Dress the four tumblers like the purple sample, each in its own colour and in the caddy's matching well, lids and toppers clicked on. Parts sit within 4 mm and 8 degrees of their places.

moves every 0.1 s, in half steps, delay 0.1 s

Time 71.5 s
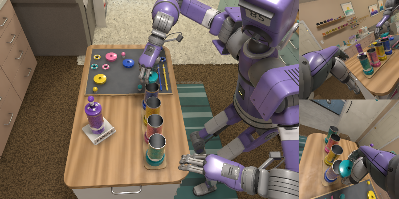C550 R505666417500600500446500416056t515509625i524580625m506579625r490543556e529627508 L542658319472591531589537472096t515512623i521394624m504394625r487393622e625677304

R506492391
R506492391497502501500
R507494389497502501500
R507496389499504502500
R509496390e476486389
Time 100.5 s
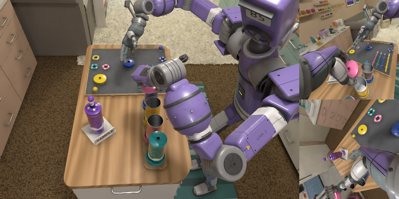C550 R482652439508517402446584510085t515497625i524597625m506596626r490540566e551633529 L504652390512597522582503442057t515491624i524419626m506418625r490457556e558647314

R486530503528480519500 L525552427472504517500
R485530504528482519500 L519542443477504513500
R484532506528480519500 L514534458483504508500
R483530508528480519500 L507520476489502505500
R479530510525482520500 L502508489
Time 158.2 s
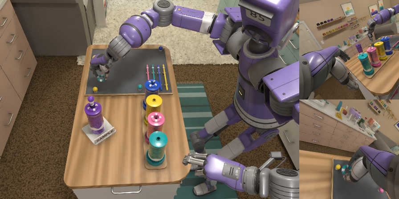C550 R451683434500600500407500538015t515526624i515568625m506543568r490541561e518630487 L542657319471591531588538472085t515504624i524403625m507403625r490460566e649619300

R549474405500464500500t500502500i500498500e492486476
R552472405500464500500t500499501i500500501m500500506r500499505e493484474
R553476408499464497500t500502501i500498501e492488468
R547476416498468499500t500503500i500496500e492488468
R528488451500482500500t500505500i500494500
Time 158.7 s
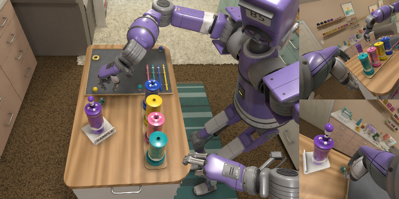C550 R466676408500600500400500505011t515528624i515565625m506543574r490540566e516626480 L542658318471591531589537472085t515504624i524403625m507403625r490460566e649619300

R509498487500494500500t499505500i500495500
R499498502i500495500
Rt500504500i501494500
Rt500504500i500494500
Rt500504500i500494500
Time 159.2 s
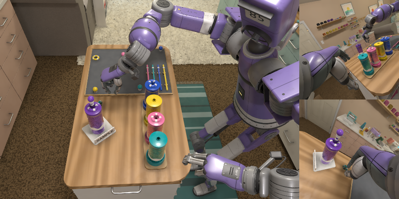C550 R466676408500600500400500504000t515535624i516556626m506543574r490540566e516626479 L542657319471591531588538472085t515504624i524403625m507403625r490460566e650619300

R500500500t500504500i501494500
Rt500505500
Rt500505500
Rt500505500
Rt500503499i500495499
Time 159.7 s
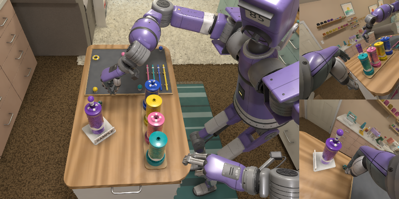C550 R466676408500600500400500504000t515540625i517553626m506543574r490540566e516626479 L542657319471591531588538472085t515504624i524403625m507403625r490460566e649619300

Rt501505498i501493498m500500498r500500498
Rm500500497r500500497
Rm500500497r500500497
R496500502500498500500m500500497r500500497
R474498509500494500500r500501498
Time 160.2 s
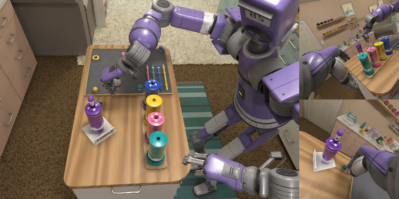C550 R466676408500600500400500503000t515539625i517550625m506543570r490540562e516626479 L542657319471591531588538472085t515504624i524403625m507403625r490460566e649619300

R447500517500488500500t500505499i500496499m500500498
R428522524500482500500i501496499r500501499
R423550525500480500500t500504498
R426574525500480500500i501498499
R435586521499482502500i500497499r500500501e498542492
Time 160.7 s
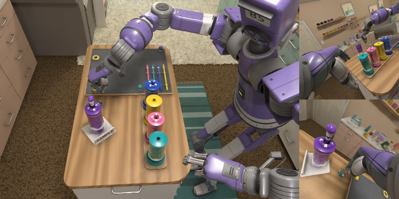C550 R447687414501600500401501487000t515540624i517551625m506543568r490541561e515632479 L542657319471591530588537472085t515504624i524403625m507403625r490460566e650619300

R450588517499486502500
R459582514499490502500r500499500
R478562507499494502500r500500499
R492546502
R508524496
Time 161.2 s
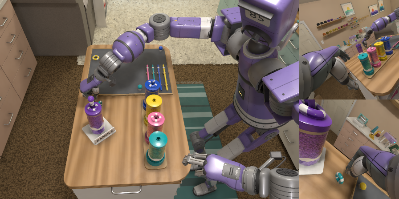C550 R440703416500600500402500481000t515540624i517551626m506543568r490541560e515642476 L542657319471591531588537472085t515504624i524403625m507403625r490460566e650619300

R516508494
R520500492
R518498491
R512492493
R508486498
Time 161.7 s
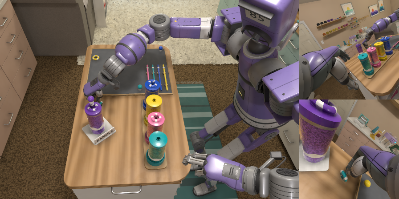C550 R444703415500600500402500481000t515540624i517551626m506543568r490541560e516642477 L542657319471591531588538472085t515504624i524403625m507403625r490460566e649619300

R521482497
R536484493e502482518
R542486492i501497499
R539488492
R524492497
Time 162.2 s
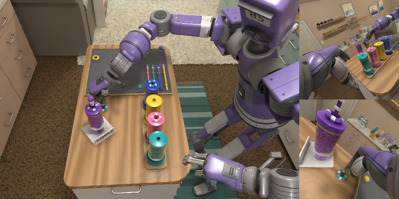C550 R452699413499600500402499481000t515540624i517551626m506543568r490541560e516639482 L542657319471591531588538472085t515504624i524403625m507403625r490460566e649619300

R508498498
hold
hold
Rt500502500i500500499
Rt500490502i499514503m500500501
